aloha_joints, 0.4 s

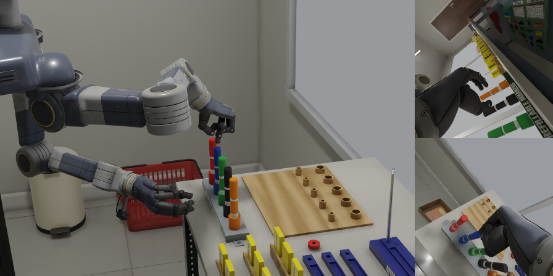R joints 52 98 -93 112 63 -64 62, 496 -164 174, 1 0 -100, 99 11 1, 0, tips 21 44 80, 17 49 125, 6 44 74, -10 40 66, -22 39 60. L joints -88 9 24 84 -60 -7 -32, 360 -267 75, 93 -35 -5, 35 94 0, 33, tips 15 -23 124, 24 -70 125, 6 -71 125, -10 -40 66, -21 -39 59. Torso joints 599. Base. Camera -190 -1640 905, 37 83 -41, 91 -42 -4
[-1.531, 0.157, 0.421, 1.459, -1.044, -0.129, -0.557, 0.34, 0.015, -0.023, 0.124, 0.024, -0.070, 0.125, 0.006, -0.071, 0.125, -0.010, -0.040, 0.066, -0.021, -0.039, 0.059, 0.908, 1.704, -1.624, 1.952, 1.105, -1.113, 1.087, 0.00, 0.021, 0.044, 0.080, 0.017, 0.049, 0.125, 0.006, 0.044, 0.074, -0.010, 0.040, 0.066, -0.022, 0.039, 0.060, 0.599, 0.000, 0.000, 0.000]

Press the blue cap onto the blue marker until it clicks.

[-1.527, 0.159, 0.420, 1.456, -1.040, -0.126, -0.562, 0.34, 0.015, -0.023, 0.124, 0.024, -0.071, 0.125, 0.006, -0.071, 0.125, -0.010, -0.040, 0.066, -0.021, -0.039, 0.060, 0.916, 1.658, -1.670, 1.950, 1.042, -1.088, 1.093, 0.00, 0.022, 0.045, 0.081, 0.017, 0.048, 0.125, 0.006, 0.044, 0.074, -0.010, 0.040, 0.066, -0.022, 0.039, 0.060, 0.599, 0.000, 0.000, 0.000]
